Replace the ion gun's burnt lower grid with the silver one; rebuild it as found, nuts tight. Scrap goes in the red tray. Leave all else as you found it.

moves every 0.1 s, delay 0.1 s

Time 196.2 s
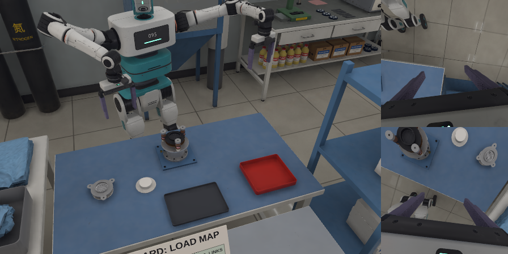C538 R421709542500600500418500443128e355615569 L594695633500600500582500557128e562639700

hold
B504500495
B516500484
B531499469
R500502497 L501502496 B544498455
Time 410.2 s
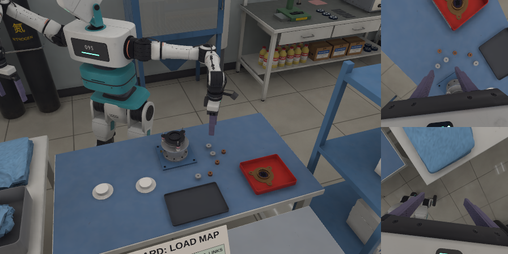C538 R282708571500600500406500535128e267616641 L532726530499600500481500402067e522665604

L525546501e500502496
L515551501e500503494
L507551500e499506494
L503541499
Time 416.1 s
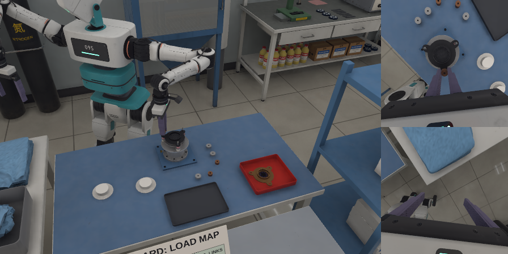C538 R282708572500600500406500535128e267616641 L470729529500600500480500402020e520661585

L500505500
L500506500
L500504500
hold
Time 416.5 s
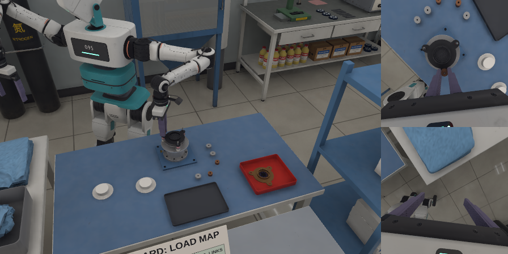C538 R282708572500600500406500535128e267616641 L470730529500600500480500402020e520661585

hold
L500501500
L500499501
L500500501
L500502501
L500503500
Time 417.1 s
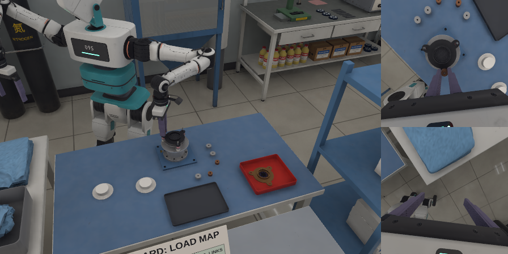C538 R282708572500600500406500535128e267616641 L470730529500600500480500402020e520661586

L500504500
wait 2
L500502500
L500499500
L500500500
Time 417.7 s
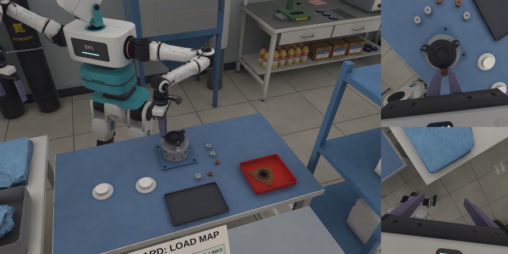C538 R282709572500600500406500535128e267616641 L470730529500600500480500402020e520661586

L499502500
L500503500
L500504500
hold
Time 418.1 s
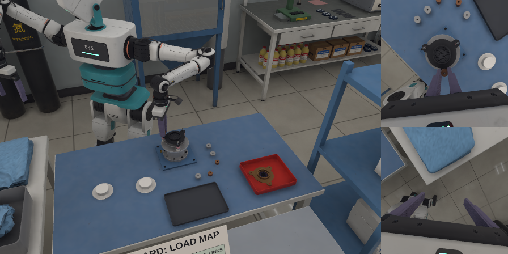C538 R282708572500600500406500535128e267616641 L470731529500600500480500402020e520661585

hold
hold
L500504500
L500507500
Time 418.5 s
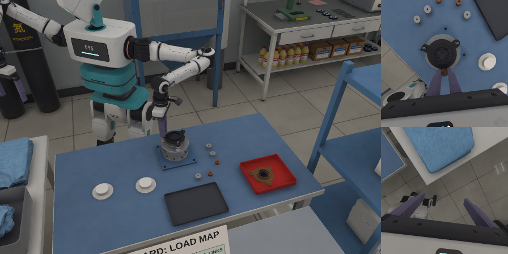C538 R282708572500600500406500535128e267616641 L470732529500600500480500402020e520661585

L500505500
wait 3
L500501500500500500518
hold
hold
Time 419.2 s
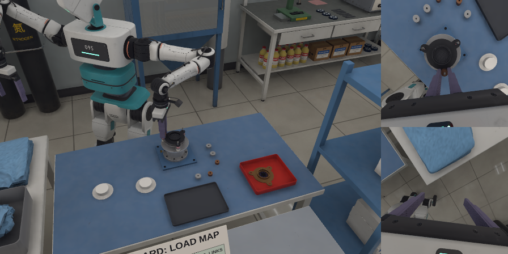C538 R282708572500600500406500535128e267616641 L470733529500600500480500402020e520661585

hold
hold
hold
L500498500
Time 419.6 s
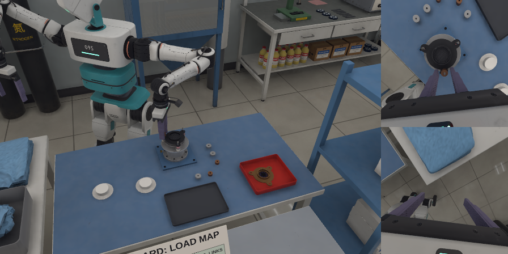C538 R282708572500600500406500535128e267616641 L470733529500600500480500402038e520661585

L500489500
L503480499
L516477495500503500500
L532479491500507500500
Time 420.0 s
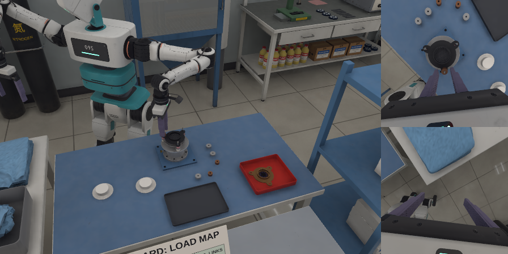C538 R282709572500600500406500535128e267616641 L473726528500600500478500402038e520661587

L543488489500509500500e502506515
L548496487500508500500
L550500486500508500500
L550500486500509499500
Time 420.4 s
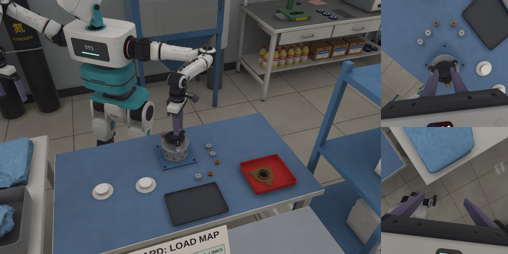C538 R282708572500600500406500535128e267616641 L493722523499600500466500406038e521662593

L550500487500509499500
L550501487500508499500e499501497
L550503486499508499500e499503494
L548508486499509499500
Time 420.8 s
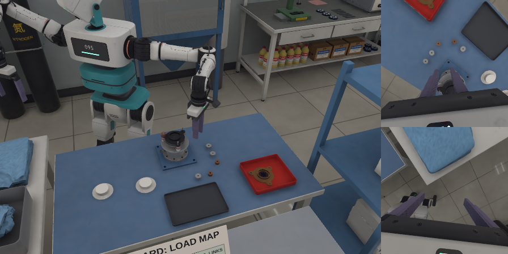C538 R282708571500600500406500535128e267616641 L515723517499600500454500411038e521663592

L543520488500509499500
L536532490500508499500
L526542492499508499500
L516548494499509499500
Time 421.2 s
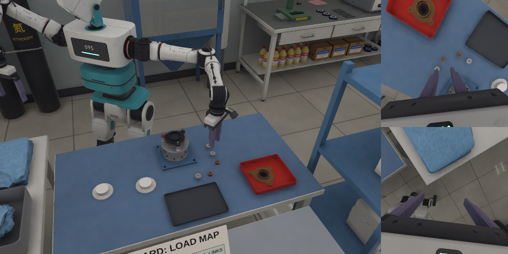C538 R282708572500600500406500535128e267616641 L531736513499600501443500418038e520662587

L509549497499508499500
L504546498499507499500
L501532499499504499500
L500517500
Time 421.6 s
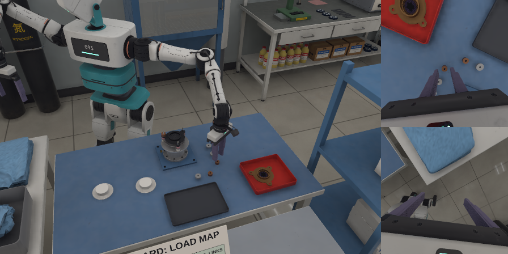C538 R282708571500600500406500535128e267616641 L534754512500600501435500424038e518661581

L500508500
L500504500
hold
hold
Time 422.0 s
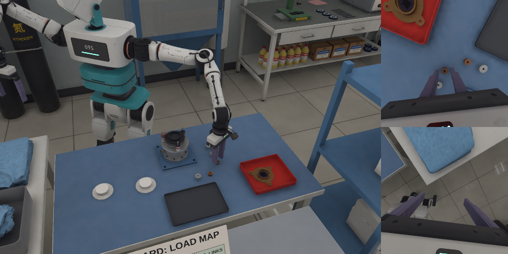C538 R282708572500600500406500535128e267616641 L534757512500600500435500424038e518661580

hold
L499504501
L499509501
L499511500
L500510500
